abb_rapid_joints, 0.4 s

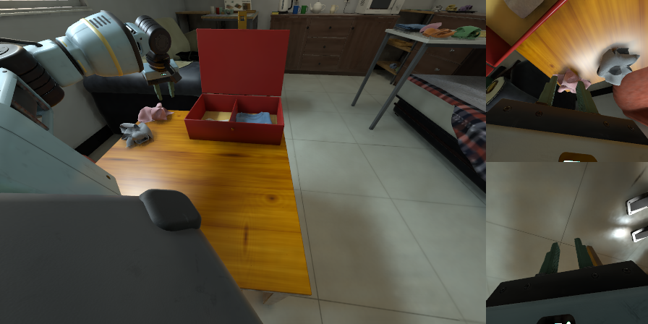R joints 95 62 -74 126 63 -83 -12, 446 -272 437, 0 1 -100, -97 26 1, 30. L joints 58 98 -7 81 74 -91 76, 457 746 693, 0 39 -92, -100 4 1, 37. Torso joints 81. Base. Head 50 45. Camera 280 62 957, 45 54 -71, 77 -64 0
T_ROB_R: MoveAbsJ [94.8,62.1,-73.8,125.8,63.2,-83.4,-12.4], vmax, fine, tool0;
T_ROB_R: g_MoveTo 30.0;
T_ROB_L: MoveAbsJ [57.7,97.6,-7.0,80.8,74.3,-91.2,76.1], vmax, fine, tool0;
T_ROB_L: g_MoveTo 37.0;
Set_torso [81.0];
Set_base [0.0,0.0,0.0];
Set_head [50.0,45.0];

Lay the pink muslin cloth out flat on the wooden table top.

T_ROB_L: MoveAbsJ [51.8,98.7,-3.8,80.1,73.8,-90.2,59.5], vmax, fine, tool0;
Set_head [49.9,45.0];
